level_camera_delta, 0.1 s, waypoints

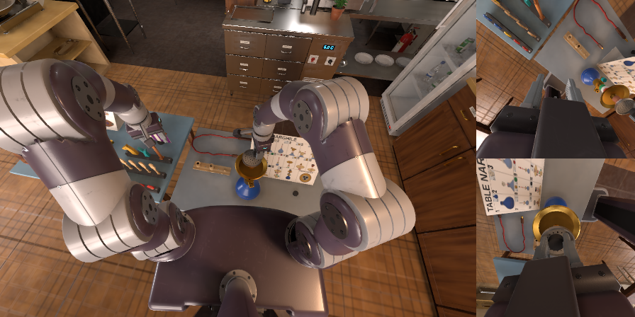R 83 636 385, 0 100 0, 20 0 -98, 30. L -297 541 380, -4 99 14, 94 -1 33, 46. Base. Camera 1074, 0 87 49, 100 0 0

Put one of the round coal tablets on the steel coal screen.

R500514500501500500490 L500500501 B500501500
